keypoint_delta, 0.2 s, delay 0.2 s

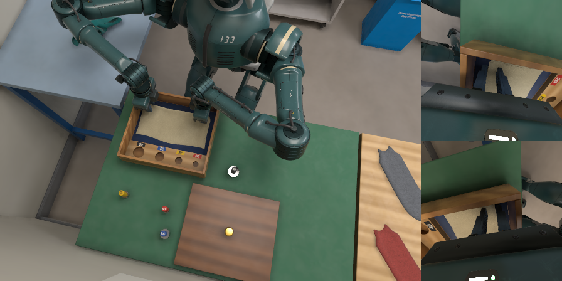R -233 933 458, 0 100 0, 20 0 98, 20. L -29 934 411, -1 100 -1, -22 -1 -98, 20. Base. Camera 961, 0 95 32, 100 0 0

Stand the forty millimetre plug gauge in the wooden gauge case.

R500483500 L500480500500500500500500500 B500500500
